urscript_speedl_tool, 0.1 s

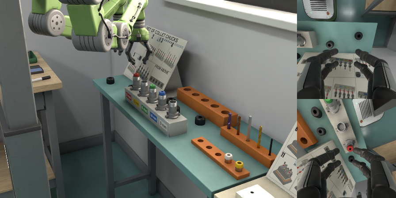R -48 459 1518, 1 100 1, -100 1 -8, 33, tips 18 -24 146, 18 24 146, -18 23 146, -18 -23 146. L -143 468 1720, 1 100 0, -45 1 89, 42, tips 18 29 146, 18 -29 147, -18 -29 146, -18 29 146. Base. Camera 655, 0 39 92, 100 1 0

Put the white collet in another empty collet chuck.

speedl(in_tool([0.209, -0.135, 0.025, 0.00, 0.00, 0.00]), a=5) # right
rq_move(189) # right
set_thumb([0.000, 0.000, 0.000]) # right
set_index([0.000, 0.000, 0.000]) # right
set_middle([0.000, 0.000, 0.000]) # right
set_ring([0.000, 0.000, 0.000]) # right
speedl(in_tool([0.000, 0.000, 0.000, 0.00, 0.00, 0.00]), a=5) # left
rq_move(171) # left
set_thumb([0.000, 0.000, 0.000]) # left
set_index([0.000, 0.000, 0.000]) # left
set_middle([0.000, 0.000, 0.000]) # left
set_ring([0.000, 0.000, 0.000]) # left
set_base([0.000, 0.000, 0.00])
